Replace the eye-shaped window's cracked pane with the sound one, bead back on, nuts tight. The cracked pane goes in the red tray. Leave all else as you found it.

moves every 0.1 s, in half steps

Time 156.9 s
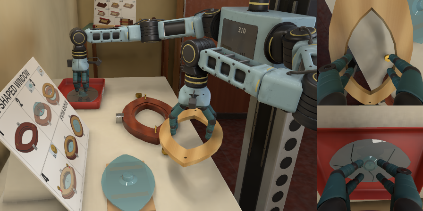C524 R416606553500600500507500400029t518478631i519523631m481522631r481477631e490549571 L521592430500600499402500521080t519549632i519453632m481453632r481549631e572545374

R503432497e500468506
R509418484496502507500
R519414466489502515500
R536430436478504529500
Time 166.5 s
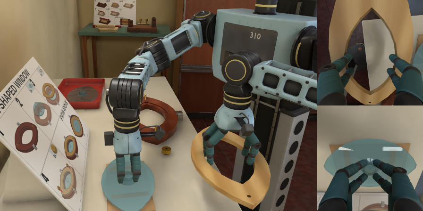C524 R478609402500600500516500401010t518487631i519513631m481513631r481487631e493553477 L539592398500600500400500494080t519549631i519453632m481453632r481549632e604545358

R501500503t500506499i500496500m500496500r500504500
Rt500500499i500496500m500496500r500504500
Ri500496500m500496500r500504500
Rt500498500i500495500m500495500r500504500
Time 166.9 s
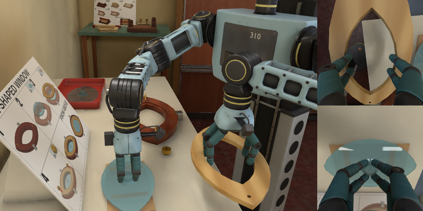C524 R478609401500600500516500401005t519489631i519510631m481510631r481490631e493553477 L539592398500600500400500494080t519549631i519453632m481453632r481549632e604545358

Ri500495500m500495500r500505500
Ri500495500m500495500
Rt500502499i500495498m500496498r500504498
Rt500507498i500489495m500490495r500511495
Rt500511496i500483492m500484492r500516492
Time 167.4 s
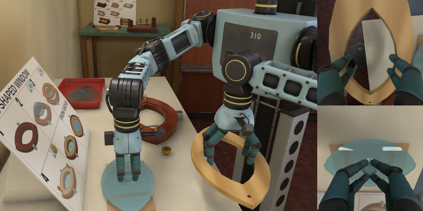C524 R478609401500600500516500401003t519489630i519508631m481506631r481492631e493553477 L539592398500600500400500494080t519549631i519453632m481453632r481549632e604545358

R501502506500498500500t500510496i500483492m500484492r500517492
Ri500485492
hold
R499500504i500485492
R499498504r500516492
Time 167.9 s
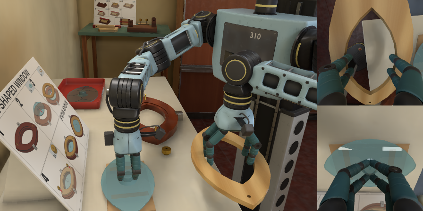C524 R478609401500600500517500401000t519493629i519505630m481505630r481493631e493553477 L539592398500600500400500494080t519549631i519453631m481453632r481549632e604545358

R499494504
R501482506t500505498i500488494m500488494r500514493 Lt501534487
R502466504t500504499i500490496m500490496r500512495
R502442504t500505498i500489495m500489494r500513494
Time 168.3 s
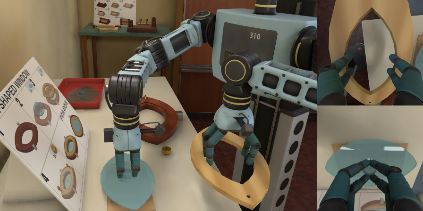C524 R478606402500600500517500401000t519493630i519505630m481505631r481493631e493552477 L539592398500600500400500494080t519549631i519453631m481453631r481549632e604545358

R503426507i500488494m500488493r500514493
R508420527500496500500t499507497i500486493m500486493r500516492
R513426552501492498500t499508496i500485492m500485492e457486546
R521448588504486498500r500517492e443504575
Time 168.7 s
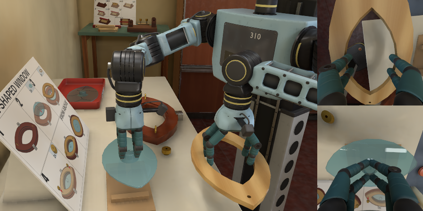C524 R479594406500600500520500402000t519493630i519505630m481505630r481493631e488549481 L539592398500600500400500494080t519549631i519453631m481453631r481549632e604545358

R526472613504482498500e438516596
R530488628504478498500t500507497e440512609
R533496635505478496500e444496617
R534498636508478496500e453484613
